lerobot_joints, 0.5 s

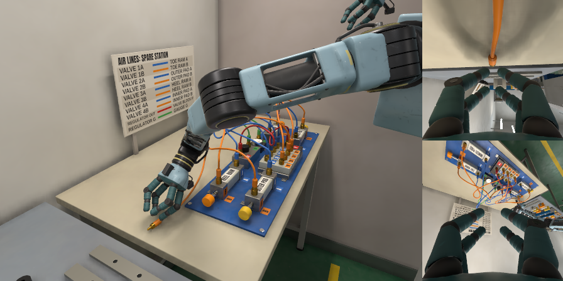R joints 123 80 -80 114 -53 86 76, 398 -229 500, 32 56 -77, -87 50 0, 26, tips 19 -21 131, 19 21 131, -19 21 131, -19 -21 131. L joints 69 60 -108 79 -131 91 -128, 402 554 50, -23 74 -63, -95 -30 0, 11, tips 19 15 130, 19 -12 129, -19 -13 130, -19 12 129. Torso joints 811. Base. Camera -140 741 495, 76 -52 -40, -57 -82 -2
{"right_j1.pos": 123.2, "right_j2.pos": 79.6, "right_j3.pos": -80.3, "right_j4.pos": 114.2, "right_j5.pos": -52.9, "right_j6.pos": 86.2, "right_j7.pos": 76.5, "right_grip.pos": 23, "right_thumb_x.pos": 18.7, "right_thumb_y.pos": -20.9, "right_thumb_z.pos": 130.7, "right_index_x.pos": 18.6, "right_index_y.pos": 21.4, "right_index_z.pos": 130.7, "right_middle_x.pos": -18.6, "right_middle_y.pos": 20.8, "right_middle_z.pos": 130.7, "right_ring_x.pos": -18.6, "right_ring_y.pos": -21.0, "right_ring_z.pos": 130.5, "left_j1.pos": 69.2, "left_j2.pos": 59.6, "left_j3.pos": -107.8, "left_j4.pos": 79.2, "left_j5.pos": -131.2, "left_j6.pos": 91.4, "left_j7.pos": -127.7, "left_grip.pos": 10, "left_thumb_x.pos": 19.0, "left_thumb_y.pos": 15.3, "left_thumb_z.pos": 130.3, "left_index_x.pos": 18.6, "left_index_y.pos": -12.3, "left_index_z.pos": 129.4, "left_middle_x.pos": -18.6, "left_middle_y.pos": -12.7, "left_middle_z.pos": 129.5, "left_ring_x.pos": -18.6, "left_ring_y.pos": 12.3, "left_ring_z.pos": 129.4, "t1.pos": 811.1, "forward.pos": 0.0, "left.pos": 0.0, "turn_left.pos": 0.0}

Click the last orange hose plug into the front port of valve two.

{"right_j1.pos": 123.2, "right_j2.pos": 79.6, "right_j3.pos": -80.3, "right_j4.pos": 114.2, "right_j5.pos": -52.9, "right_j6.pos": 86.2, "right_j7.pos": 76.5, "right_grip.pos": 24, "right_thumb_x.pos": 18.7, "right_thumb_y.pos": -20.9, "right_thumb_z.pos": 130.8, "right_index_x.pos": 18.6, "right_index_y.pos": 21.2, "right_index_z.pos": 130.6, "right_middle_x.pos": -18.6, "right_middle_y.pos": 20.0, "right_middle_z.pos": 130.5, "right_ring_x.pos": -18.6, "right_ring_y.pos": -21.1, "right_ring_z.pos": 130.5, "left_j1.pos": 66.4, "left_j2.pos": 56.9, "left_j3.pos": -108.2, "left_j4.pos": 74.8, "left_j5.pos": -131.2, "left_j6.pos": 88.0, "left_j7.pos": -127.0, "left_grip.pos": 18, "left_thumb_x.pos": 19.0, "left_thumb_y.pos": 18.4, "left_thumb_z.pos": 131.3, "left_index_x.pos": 18.6, "left_index_y.pos": -18.1, "left_index_z.pos": 131.5, "left_middle_x.pos": -18.6, "left_middle_y.pos": -18.9, "left_middle_z.pos": 131.4, "left_ring_x.pos": -18.6, "left_ring_y.pos": 18.5, "left_ring_z.pos": 131.3, "t1.pos": 811.1, "forward.pos": 0.1, "left.pos": 0.0, "turn_left.pos": 0.0}
